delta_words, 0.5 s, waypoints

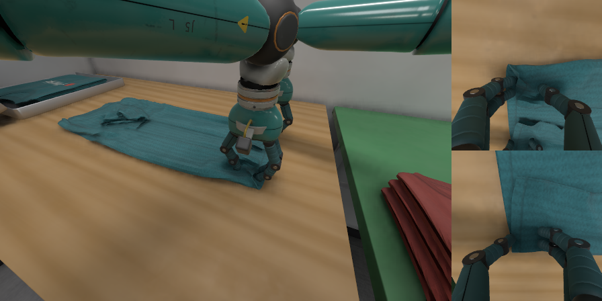R 118 238 400, 1 100 0, -92 1 38, 35, tips 0 -27 146, 12 25 146, -12 25 146. L 50 238 246, 2 100 6, -93 0 38, 35, tips 0 27 146, 12 -25 146, -12 -26 147. Base. Head -22 38. Camera 258, 0 61 79, 100 0 0

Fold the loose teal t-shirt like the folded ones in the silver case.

R left 3 down 3 away 1 tipaway 0 close 12t500507500i500494500m500494500 L left 3 down 2 away 1 tipaway 0 close 10t500494500i500505501m500507500 B500500500
